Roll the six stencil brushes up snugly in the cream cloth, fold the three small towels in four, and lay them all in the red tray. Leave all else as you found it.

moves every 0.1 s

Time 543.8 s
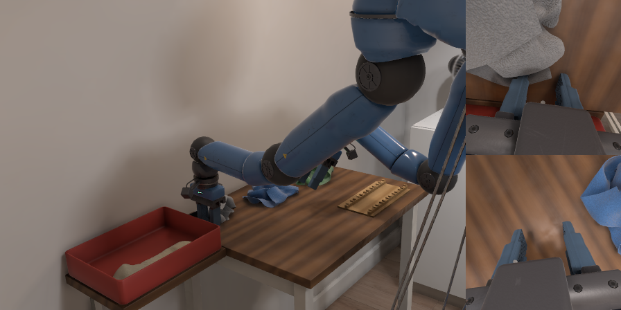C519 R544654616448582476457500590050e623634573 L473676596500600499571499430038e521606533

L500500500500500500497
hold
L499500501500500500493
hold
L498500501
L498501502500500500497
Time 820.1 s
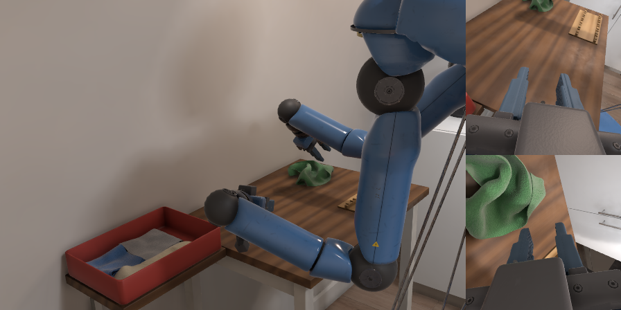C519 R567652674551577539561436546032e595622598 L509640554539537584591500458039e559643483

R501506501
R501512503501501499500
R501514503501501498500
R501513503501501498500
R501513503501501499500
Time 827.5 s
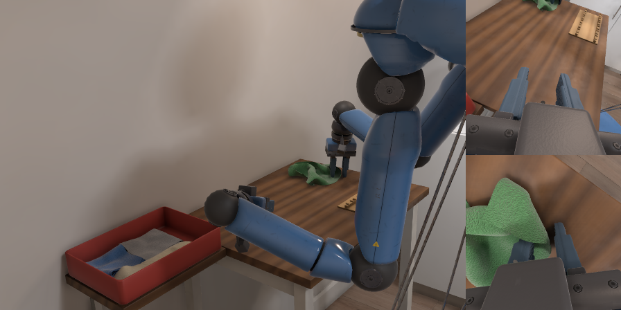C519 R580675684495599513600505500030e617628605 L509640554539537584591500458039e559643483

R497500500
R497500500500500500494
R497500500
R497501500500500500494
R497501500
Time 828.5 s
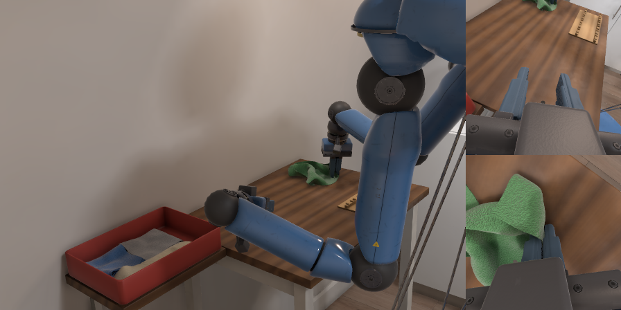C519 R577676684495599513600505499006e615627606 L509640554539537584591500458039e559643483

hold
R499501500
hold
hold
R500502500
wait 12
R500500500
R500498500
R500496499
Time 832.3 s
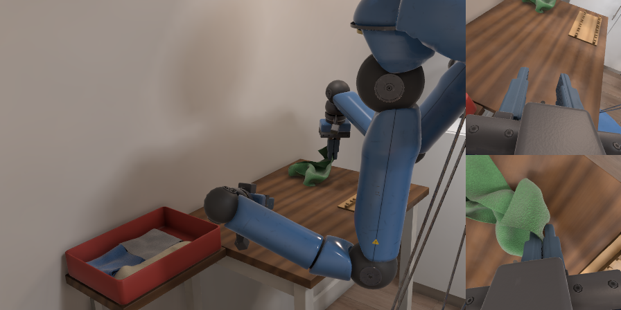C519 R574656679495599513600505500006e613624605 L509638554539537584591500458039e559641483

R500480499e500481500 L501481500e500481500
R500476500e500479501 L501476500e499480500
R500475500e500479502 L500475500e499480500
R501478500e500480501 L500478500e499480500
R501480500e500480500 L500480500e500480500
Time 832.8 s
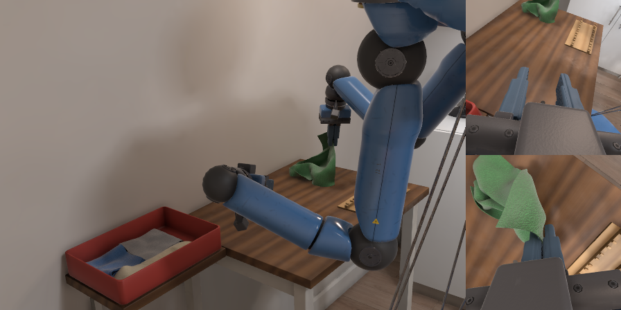C519 R574645679495599513600505500006e613614606 L509627555539537584591500458039e559631483

R500480500e500480500 L500480500e500480500
R500479499e500480500 L500479499e500480500
R500479499e500480500 L500479499e500480500
R500480500e500480500 L500480500e500480500
R500480500e500480500 L500480500e500480500
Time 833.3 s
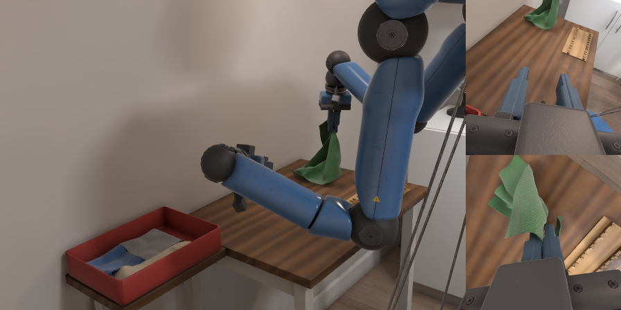C519 R574633679495599513600505500006e613602606 L509614554539537584591500458039e559620483

R500481500e500480500 L500481500e501480500
R500481500e501480500 L500480500e501480500
R500480500e500480500 L501480500e500480500
R500480500e500480500 L501480500e500480500
R500479499e500480500 L500480500e500480500
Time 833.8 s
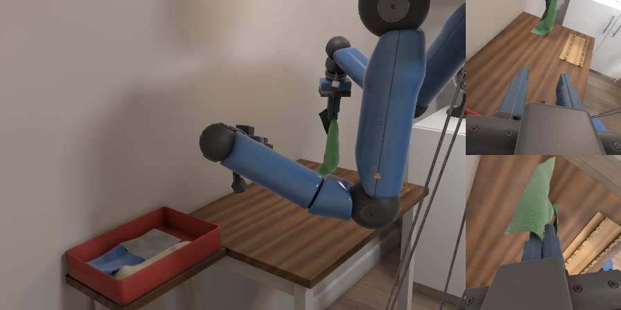C519 R574622679495599513600505500006e613591606 L510603555539537584591500458039e559609483

R501479499e501480500 L500480500e500480500
R501480500e501480500 L500480500e500480500
R500481500e500480500 L500480499e500480500
R500482500e500480500 L500482500e501480500
R500485500e501481499 L500485500e502480499
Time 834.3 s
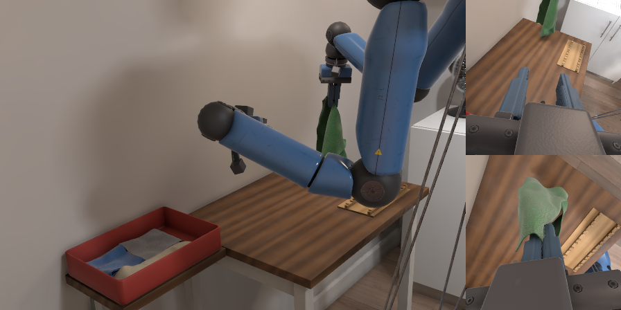C519 R574611679495599513600505500006e613580606 L509593555539537584591500458039e559597483

R500490500e501486499 L500490500e502486499
hold
hold
hold
L500499500
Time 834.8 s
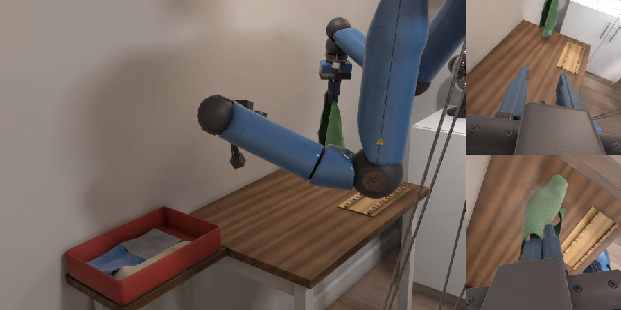C519 R574609679495599513600505500006e613577605 L509590555539537584591500458039e559594483

hold
hold
hold
hold
hold
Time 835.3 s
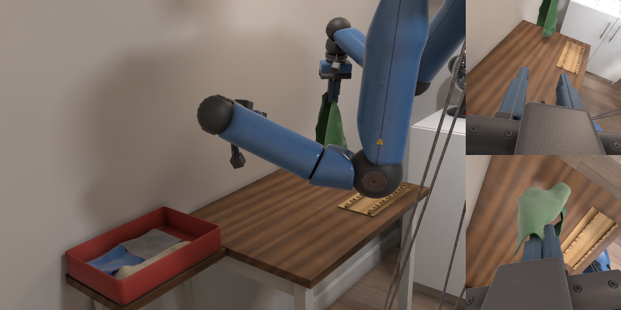C519 R574609679495599513600505500006e613577605 L509590554539537584591500458039e559594483

hold
hold
hold
hold
hold
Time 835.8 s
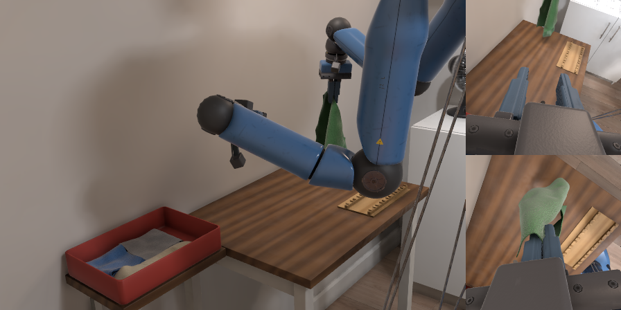C519 R574609679495599513600505500006e613577605 L509590555539537584591500458039e559594483

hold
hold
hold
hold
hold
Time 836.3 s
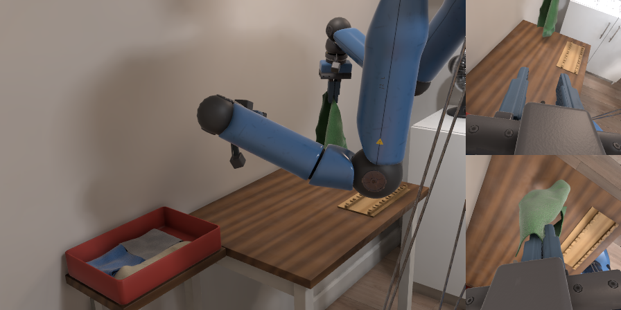C519 R574609679495599513600505500006e613577605 L509590555539537584591500458039e559594483

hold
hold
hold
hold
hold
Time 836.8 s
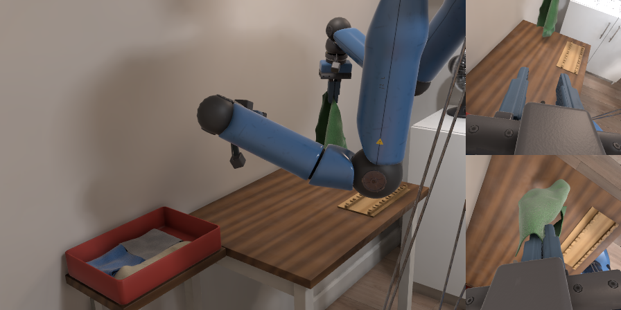C519 R574609679495599513600505500006e613577605 L509590555539537584591500458039e559594483

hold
R492497487501494501500 L501514503
R484494474503489502500 L501528506501501499500
R481493469503488502500 L501532507502501499500
R481492469503487502500 L501531507
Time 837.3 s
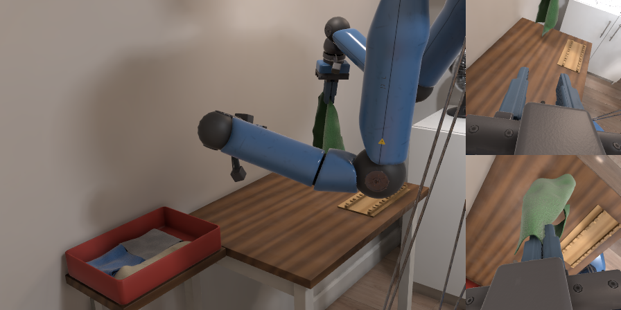C519 R568607670491598515599507512006e613580599 L510600557540536584590500457039e561594483

R482493469503487502500 L501531508501501499500
R483494470503487502500 L501530508502501499497
R483494470503487502500 L501529508
R483494470503488502500 L502529508501500500500
R484495470503488502500 L502528508501501499500
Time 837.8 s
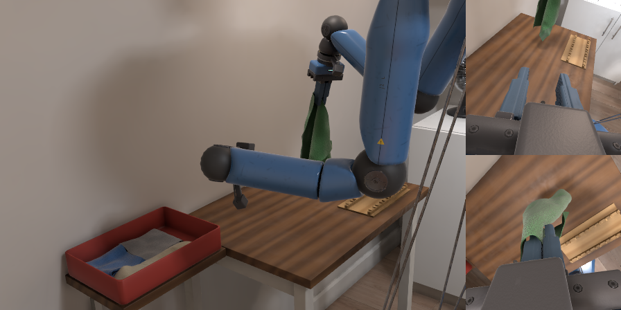C519 R559603653484597519593509536006e614585589 L510617561542532585590500456036e561594483

R484495470503487502500 L502526508501501499500
R486495470503489501500 L502523509501500500500
R488497470503491501500 L503521510502500500500
R490497470503491501500 L503519510
R491497470504491501500 L504519510501500499500
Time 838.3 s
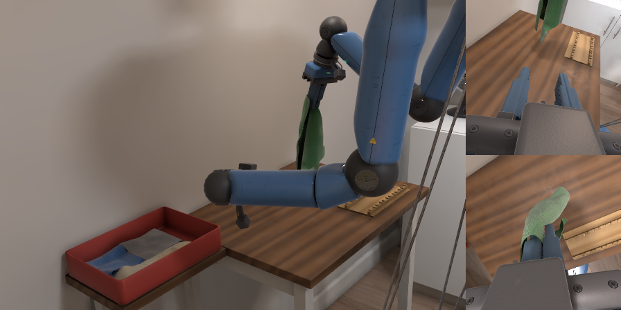C519 R552601638478595521584508553006e615588580 L512629566543529585589500455036e557594485

R491497471504492501500 L504518510501501499500
R491498470503492501500 L504518510502501499500
R490498470503491501500 L504518510
R491497470503491501500 L504517510501500499500
R492497470503491501500 L504516510502500499500
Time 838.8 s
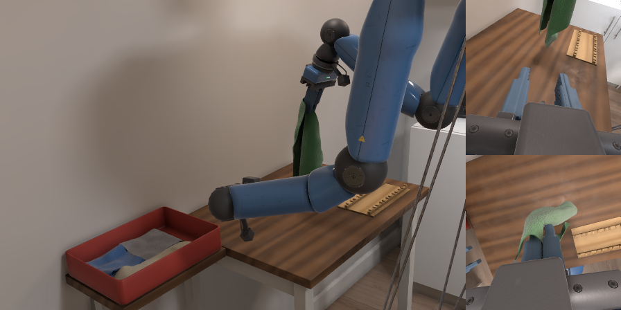C519 R546600620472593524573505568006e618591572 L514640572545526586589499454036e553593488

R492498470504491501500 L505516510
R493498470504491501500 L504516511501500500500
R494498472503492501500 L504514510501500500500
R496499483501495501500 L503508506501500500500
hold
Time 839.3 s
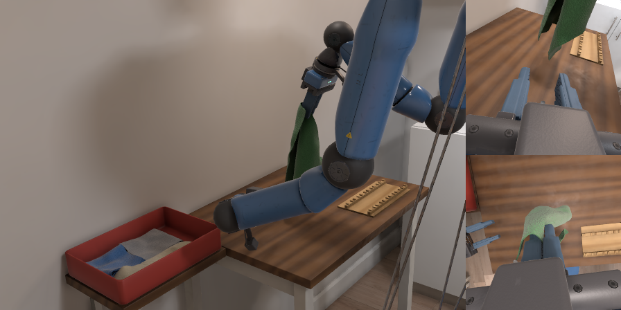C519 R543599606467591525563501578006e622592566 L516647577545523586588500453036e548592492

hold
hold
hold
hold
hold
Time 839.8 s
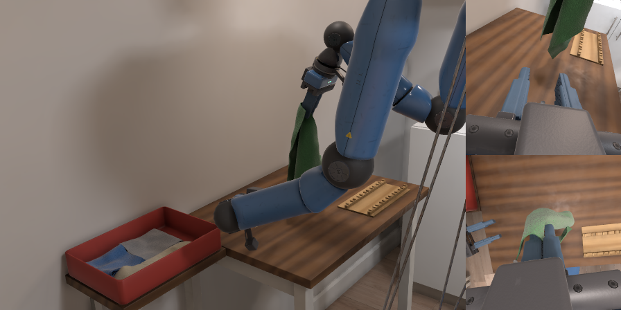C519 R543599606467591524562502578006e622592566 L516647578545523586588500453036e548592491

hold
hold
hold
hold
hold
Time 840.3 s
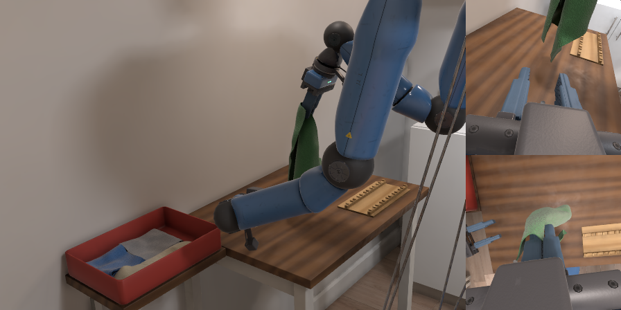C519 R543599606467591524563502578006e622592566 L516647578545523586588500453036e548592491

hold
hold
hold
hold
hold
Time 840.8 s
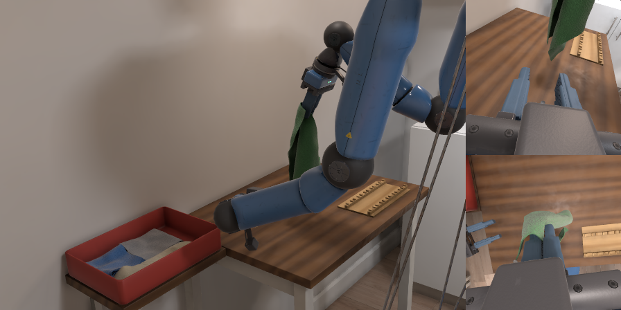C519 R543599606467591524563502578006e622592566 L516647578545523586588500453036e548592491

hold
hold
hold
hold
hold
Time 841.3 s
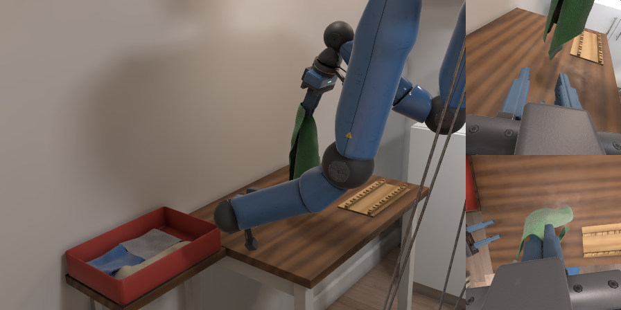C519 R543599606467591524563502578006e622592566 L516647578545523586588500453036e548592491

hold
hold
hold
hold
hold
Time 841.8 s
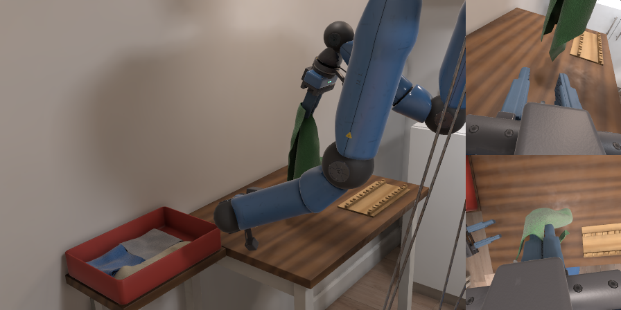C519 R543599606467591524563502578006e622592566 L516647578545523586588500453036e548592491

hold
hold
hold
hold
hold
